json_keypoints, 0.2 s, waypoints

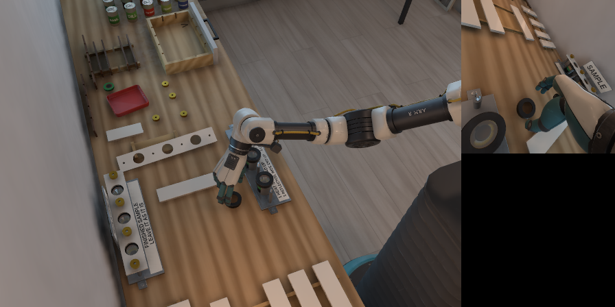R 554 -395 61, 1 1 -100, 77 64 1, 73, tips 15 3 124, 24 91 126, 6 91 125, -10 40 66, -21 39 59. Base. Camera 797 242 1158, -21 -56 -80, -94 35 0
{"arm": {"points": [552.8, -396.1, 181.0, 518.2, -424.9, 60.4, 589.6, -365.0, 61.6], "thumb": [14.9, 2.7, 124.3], "index": [24.2, 90.8, 125.8], "middle": [6.1, 91.0, 125.4], "ring": [-9.8, 39.9, 65.9], "little": [-21.2, 39.0, 59.4]}, "base": [0.0, 0.0, 0.000]}

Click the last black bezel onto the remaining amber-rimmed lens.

{"arm": {"points": [552.4, -396.8, 177.4, 517.9, -425.7, 56.7, 589.6, -366.0, 58.0], "thumb": [14.8, 2.2, 124.6], "index": [24.2, 90.7, 125.8], "ring": [-9.9, 39.9, 65.8], "little": [-21.3, 39.4, 59.1]}}
